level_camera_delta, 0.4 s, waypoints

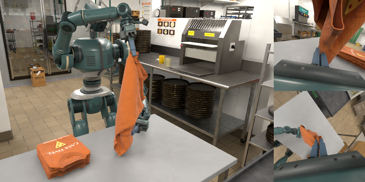R -10 162 1020, 23 90 -36, 12 -39 -91, 4. L -15 567 1005, -35 1 -94, -94 -1 35, 3. Base. Camera 675, 1 32 95, 100 -2 0

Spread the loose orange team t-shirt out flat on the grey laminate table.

R500500500500500500497 L500500500500500500497 B500500500
